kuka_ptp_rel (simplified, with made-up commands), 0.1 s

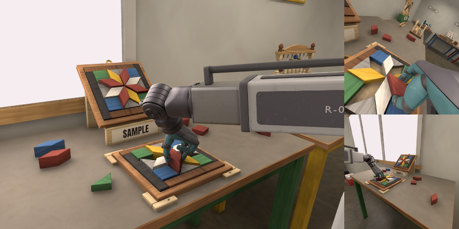R joints -38 79 84 -35 -88 124, 560 250 900, 17 9 -98, 20 -98 -5, 35, tips 15 19 122, 23 69 123, 7 69 123, -8 29 64, -17 31 56. Torso joints 703. Base. Camera -59 554 1281, 86 -39 -34, -40 -92 5

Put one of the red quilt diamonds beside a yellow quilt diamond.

GRIP(35.8)
